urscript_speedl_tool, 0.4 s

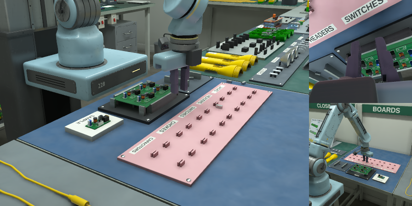R 68 263 745, 0 100 1, -75 0 -66, 21. Base. Camera 319, 0 38 92, 100 0 0

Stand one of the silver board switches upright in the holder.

speedl(in_tool([0.093, -0.081, 0.020, 0.00, 0.00, 1.63]), a=5)
rq_move(179)
set_base([0.000, 0.000, 0.000])
